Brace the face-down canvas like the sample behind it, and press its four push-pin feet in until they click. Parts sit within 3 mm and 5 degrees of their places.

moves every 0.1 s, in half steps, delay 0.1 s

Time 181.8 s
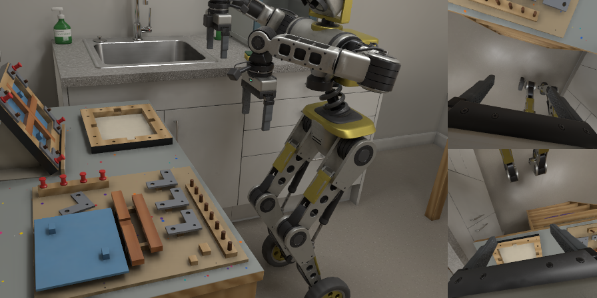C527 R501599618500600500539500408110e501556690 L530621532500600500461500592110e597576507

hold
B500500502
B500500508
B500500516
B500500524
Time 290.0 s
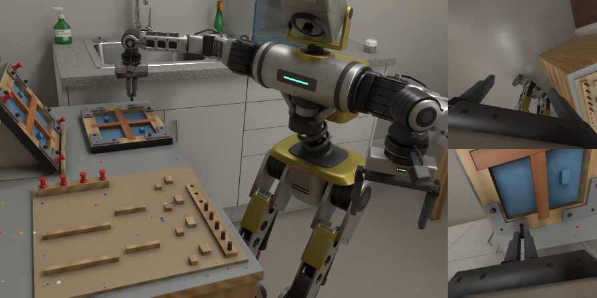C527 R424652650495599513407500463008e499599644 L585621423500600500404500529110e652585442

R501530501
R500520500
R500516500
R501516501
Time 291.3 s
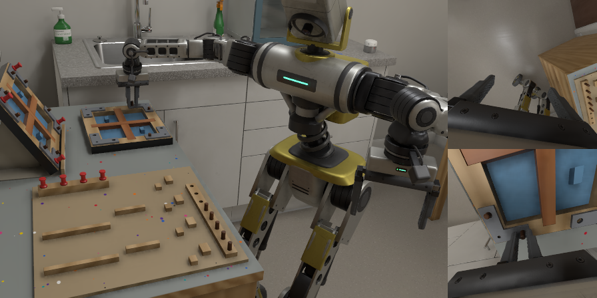C527 R425659650494599513408500462017e500601644 L585621423500600500404500529110e652585442

R500472497491500498500
R501484499491500498500
R500496500493500496500
hold
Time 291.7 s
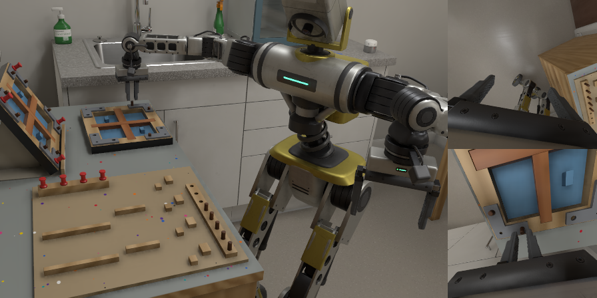C527 R425655650496600508407500462017e499600643 L585621422500600500404500529110e652585442

R499500499
hold
R500500500500500500483
hold
hold
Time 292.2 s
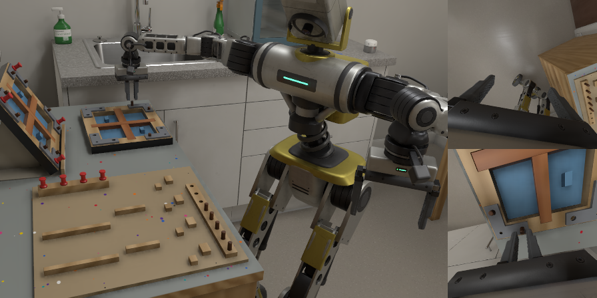C527 R424655650498600506407500462017e498600643 L585621423500600500404500529110e652585442

hold
R500504500
R500510500e501510499
R500516500
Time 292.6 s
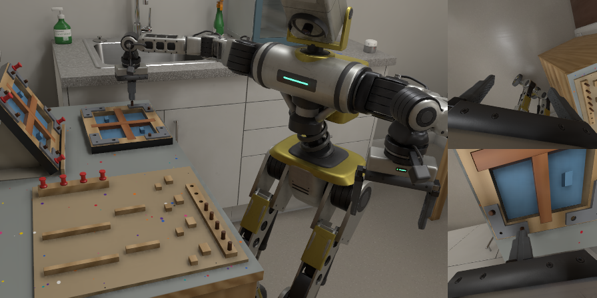C527 R424655650498600506407500462000e498600643 L585621423500600500404500529110e652585442

R500516503
R502524504
R505542507
R506542508
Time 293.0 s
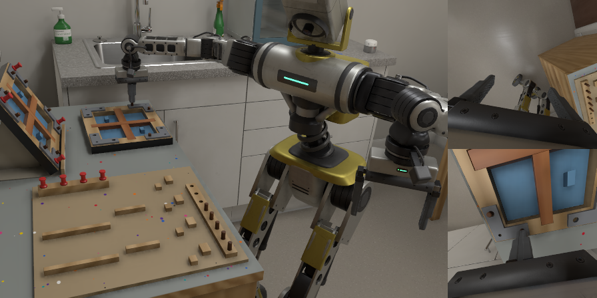C527 R424658650497600506408500462000e498601643 L585621422500600500404500529110e652585442

R506536508
hold
hold
hold
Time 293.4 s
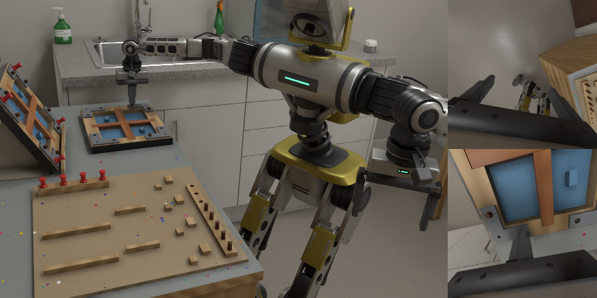C527 R424659650496600506408498462000e498601643 L586622422500600500404500529110e652585442

R503514503
R501492496501500496510e500500500
R503470467501494499508
R506456435500486500504
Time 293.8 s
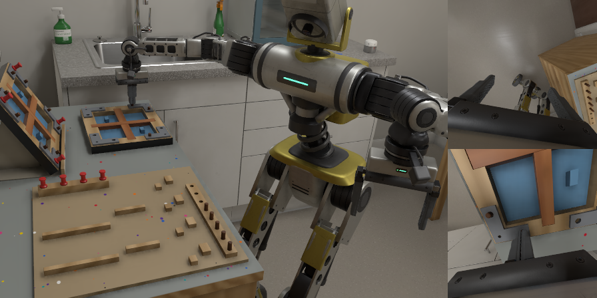C527 R424658650497600507408500462010e498601643 L585621423500600500404500529110e652585442

R508468412500480500500
R509490399500476500506e499500499
R511500393500474500500e493506496
R513500392501474501504e486500495
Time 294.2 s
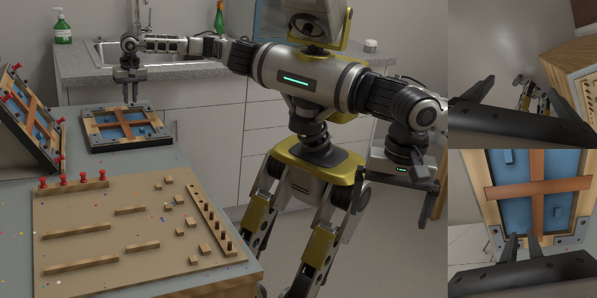C527 R426652632496600507414500449020e499600643 L585621423500600500404500529110e652585442

R516500392501474501500e477494492
R519500395500474500500e476498491
R523502396499474499500e468496487
R524500394500474500500e463492484
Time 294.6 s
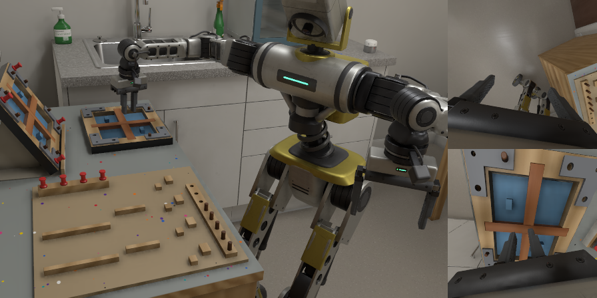C527 R429652608494600507426500433024e494600642 L585621423500600500404500529110e652585442

R527500394500474500500e457486482
R530500397500474500500e452490475
R534500398500474500500
R534500398499474501500
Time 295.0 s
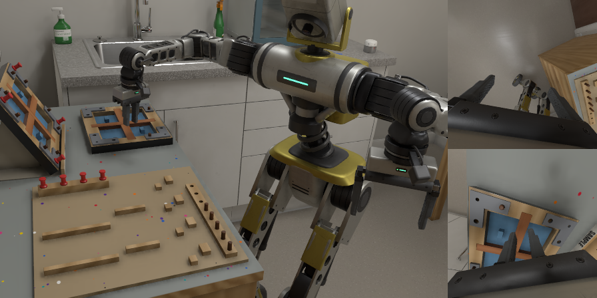C527 R435652585492600506441501419024e485598637 L585621422500600500404500529110e652585442

R539502399500472500500
R543500401500472500500
R546500401499474501500
R549500403499474501500
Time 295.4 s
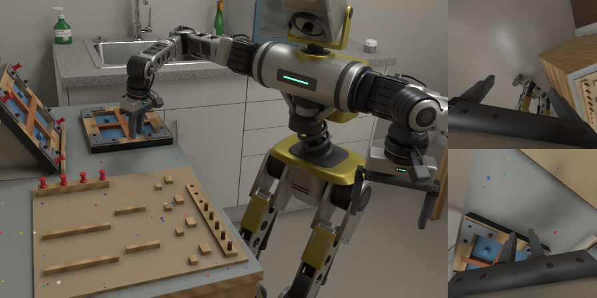C527 R444652562490599505459500409024e471592628 L585621423500600500404500529110e652585442

R550500405500472500500
R552500406500474500500
R556500407499474501500
R559500410499474501500e456472397
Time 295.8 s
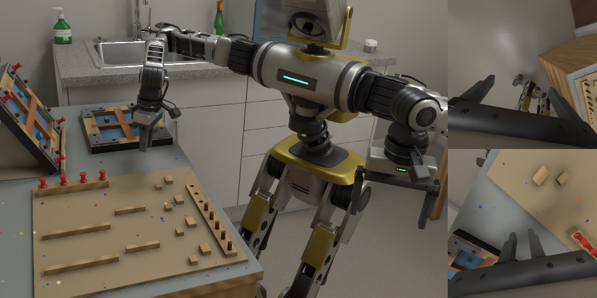C527 R455652541489599503478500402024e457586610 L585621423500600500404500529110e652585442

R560500411500474500500
R562498413500474500500
R569500414499472499500
R570500415499472501500
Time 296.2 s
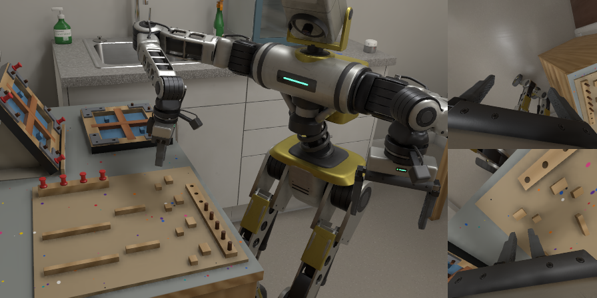C527 R468652521488599501498501400024e449581586 L585621422500600500404500529110e652585442

R570500418499474501500e504486384
R572500419499476501500
R575500422500476500500
R575500425499474499500
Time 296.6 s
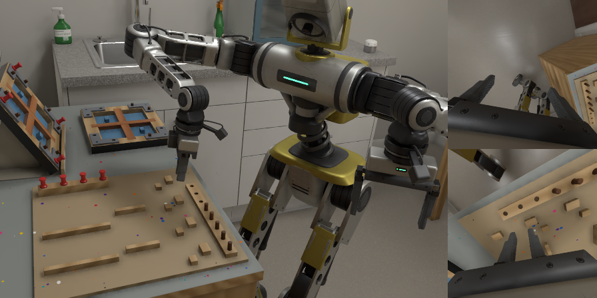C527 R484652502486599498518500402024e450579559 L585621423500600500404500529110e652585442

R567504431497476500500
R556506443499482501500
R533504468500490500500
R510502490
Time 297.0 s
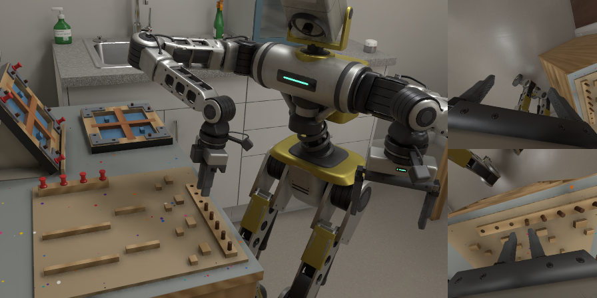C527 R499653487487599496534501406024e457580539 L585621423500600500404500529110e652585442

hold
R499500501
hold
hold
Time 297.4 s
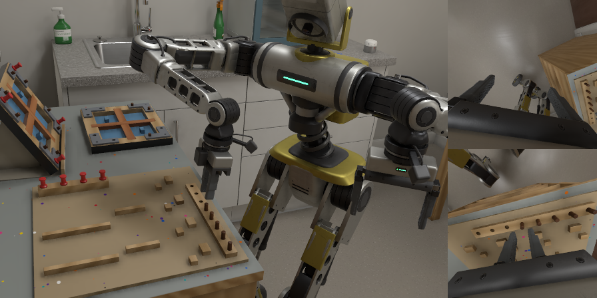C527 R500653486487599495536500407024e457580537 L585621422500600500404500529110e652585442

R500518500
R500536500
R499540499500498500500
R499530499
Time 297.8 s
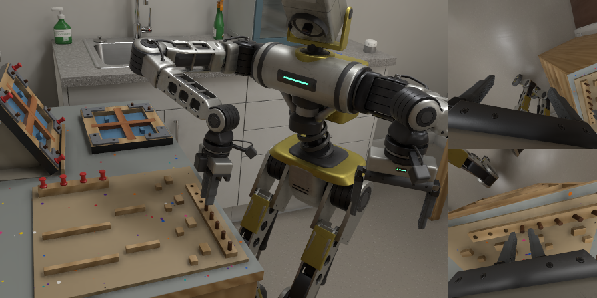C527 R500658486487599495536500407024e457583537 L585621422500600500404500529110e652585442

R500516500
hold
hold
R500500500500500500476
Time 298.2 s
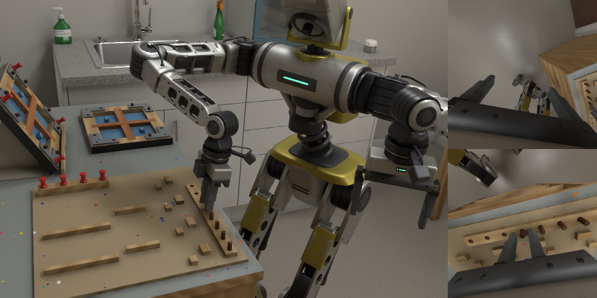C527 R500661486487599495537500407024e458585536 L585621423500600500404500529110e652585442

hold
hold
hold
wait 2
R500486500e500486500
